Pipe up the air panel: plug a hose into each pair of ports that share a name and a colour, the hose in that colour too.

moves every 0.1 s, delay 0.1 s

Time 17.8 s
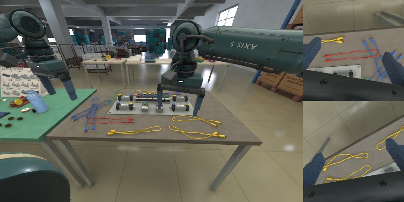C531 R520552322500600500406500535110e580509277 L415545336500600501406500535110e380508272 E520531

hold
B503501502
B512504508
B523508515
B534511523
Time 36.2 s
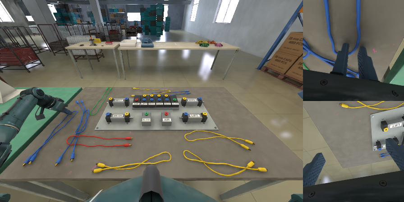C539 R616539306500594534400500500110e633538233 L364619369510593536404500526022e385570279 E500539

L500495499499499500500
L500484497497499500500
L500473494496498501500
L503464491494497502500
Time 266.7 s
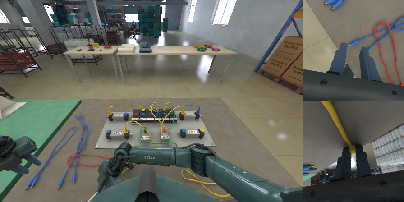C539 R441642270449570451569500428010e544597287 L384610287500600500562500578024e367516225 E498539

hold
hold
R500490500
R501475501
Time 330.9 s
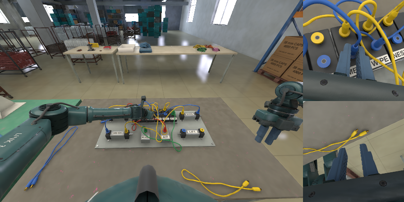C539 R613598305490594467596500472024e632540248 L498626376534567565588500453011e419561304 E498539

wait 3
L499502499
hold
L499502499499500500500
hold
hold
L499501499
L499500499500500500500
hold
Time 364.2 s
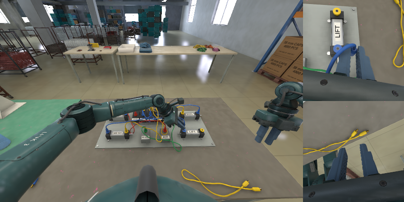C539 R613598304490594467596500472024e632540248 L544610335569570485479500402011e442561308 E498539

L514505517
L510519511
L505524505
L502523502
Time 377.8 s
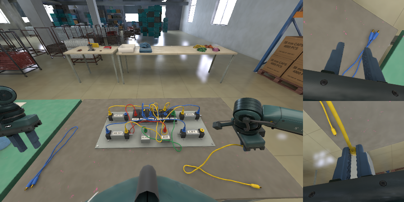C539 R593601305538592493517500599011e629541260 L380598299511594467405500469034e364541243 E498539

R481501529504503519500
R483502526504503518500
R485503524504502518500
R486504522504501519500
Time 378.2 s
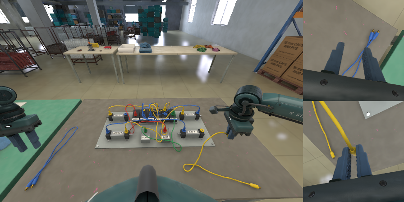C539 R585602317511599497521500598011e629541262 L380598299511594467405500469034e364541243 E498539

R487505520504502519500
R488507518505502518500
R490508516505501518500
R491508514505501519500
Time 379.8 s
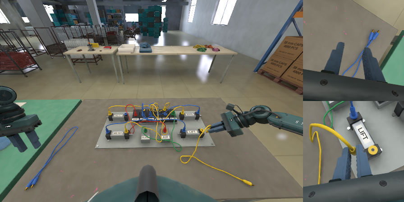C539 R575615332433572517525500597011e630547255 L380598299511594467405500469034e364541243 E498539

hold
hold
R499500499
hold
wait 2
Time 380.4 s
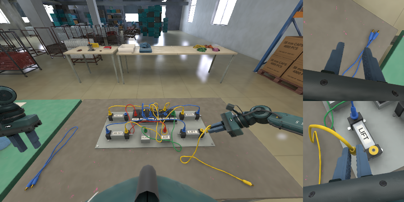C539 R575615331433572517524500597011e630547254 L380598299511594467405500469034e364541243 E498539

R500503510500500499500
R500506519500500497500
R500510523499500496500
R500513521499500495500
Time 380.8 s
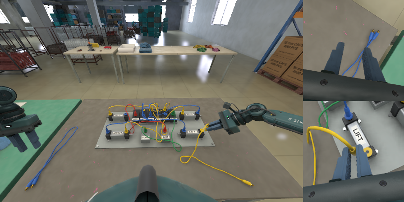C539 R575617338435574516524500597011e628549261 L380598299511594467405500469034e364541243 E498539

R500514514e493504517
R500513506e496502509
R501508502
R501506500
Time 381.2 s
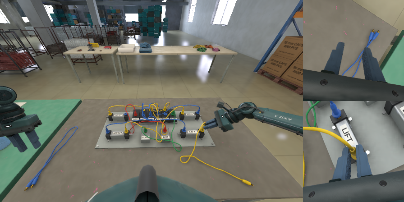C539 R575623342437576516524500597011e626550265 L380598299511594467405500469034e364541243 E498539

R500505500
R499506500
R500509500
R499514499
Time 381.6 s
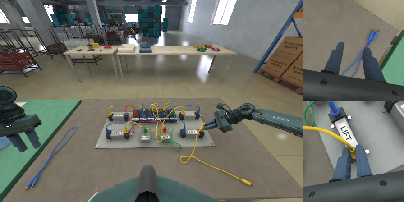C539 R575624342437576516525499597011e626551266 L380598299511594467405500469034e364541244 E498539

R499514499499500499500
hold
hold
R500515499
R500519500498500500500
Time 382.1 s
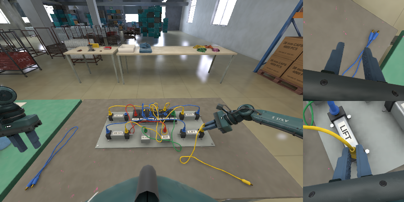C539 R576625342437576516525499597011e626552267 L380598299511594467405500469034e364541244 E498539

R500523500
R500525499
R499522499499500496500
R499521499498500493500
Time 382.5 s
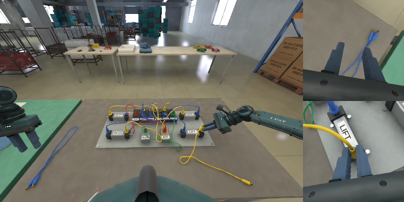C539 R576626343435574516524500597011e626553268 L380598300511594467405500469034e364541244 E498539

R499521500497500491500
R499520500496500492500
R499513500498501497500
R500506499500501501500
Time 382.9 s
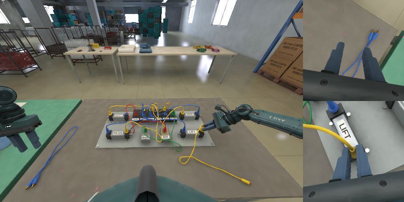C539 R576626343439578515524501597011e626552268 L380598300511594467405500469034e364541244 E498539

R500501499501500502500
R500498499501500502500
hold
hold
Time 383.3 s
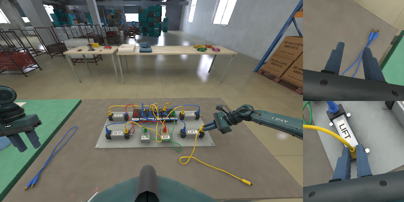C539 R575626342437576516525500597011e626552266 L380598299511594467405500469034e364541243 E498539

R499499500500500500500
R500501500500500499513
hold
R500501499
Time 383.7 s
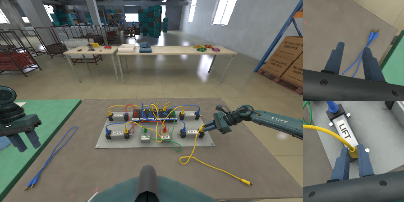C539 R575626342438577516525500597024e626552266 L380598299511594467405500469034e364541243 E498539

hold
R501500500
R502496500
R504490499
R507483498
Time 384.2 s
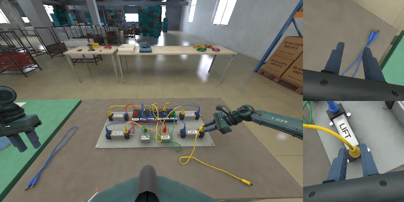C539 R576625341438577516525500597024e626551265 L380598299511594467405500469034e364541243 E498539

R509477497499500499497
R509473493498501495500
R507473488497502489500
R508476479496504486500
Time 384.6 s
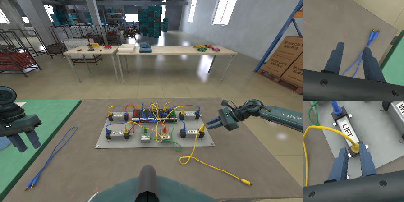C539 R580615339442580515526500597021e629546260 L380598299511594467405500469034e364541243 E498539

R512479471495504485500
R516485464495504485500
R518490458495504484500
R518495454494504484500
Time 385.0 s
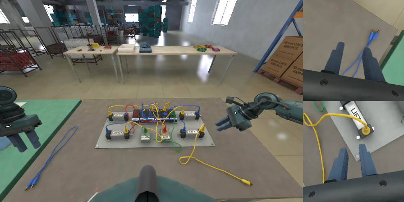C539 R585607326464592513532500595021e632541247 L380598299511594467405500469034e364541243 E498539

R519498453494503485500
R520501453494503486500
R520502453493504486500e501497468
R519507454493504485500e500499472
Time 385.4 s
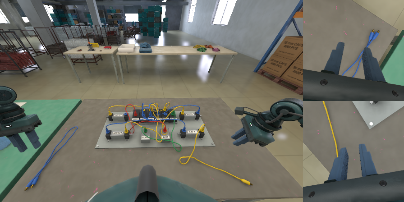C539 R594606305486599506537499593021e633539232 L380598299511594467405500469034e364541243 E498539

R518514456493504485500e499499478
R516523462493504485500e499498489
R514532468492504485500
R510538477493503487500
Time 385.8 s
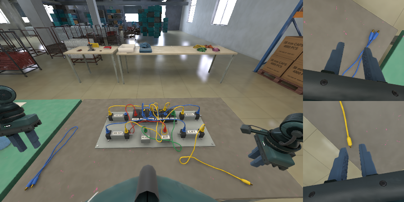C539 R601613288509600496543499590021e633538227 L380598299511594467405500469034e364541243 E498539

R506538486494502490500
R503533493496502492500
R501526497497502494500
R500514499
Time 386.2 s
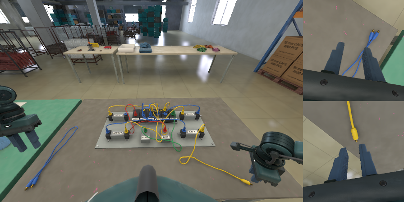C539 R604628282523597488546500589021e633541237 L380598299511594467405500469034e364541243 E498539

R500505500
hold
hold
hold
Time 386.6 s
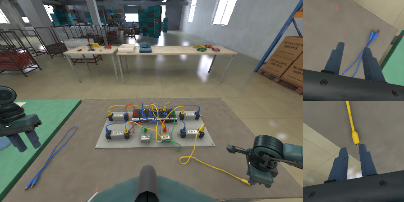C539 R604631282524596487547500588021e633542238 L380598299511594467405500469034e364541243 E498539

hold
R500499501
hold
R501500501
hold
R500500500
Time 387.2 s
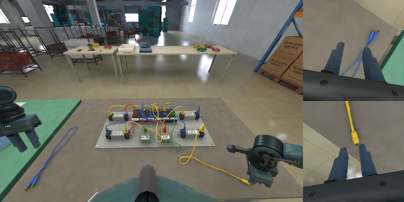C539 R604631282524596487547500588021e633542238 L380598299511594467405500469034e364541243 E498539

hold
R500501500499500497500
R501503500497500494500
R501505500495499491500
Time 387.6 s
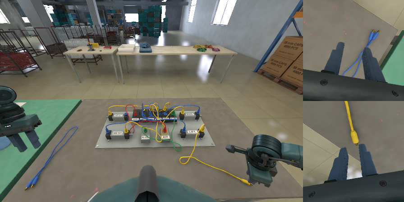C539 R604631282528595485547500588021e633543241 L380598299511594467405500469034e364541243 E498539

R502506501494499488500
R502507501493499486500
R502508500493500485500
R502508500493500486500
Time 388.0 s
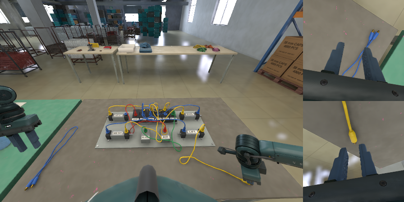C539 R605635282546586477546500589021e630549254 L380598299511594467405500469034e364541243 E498539

R502508500493499486500e486515534
R502508500493499487500
R502508501494500490500
R501510500496500493500
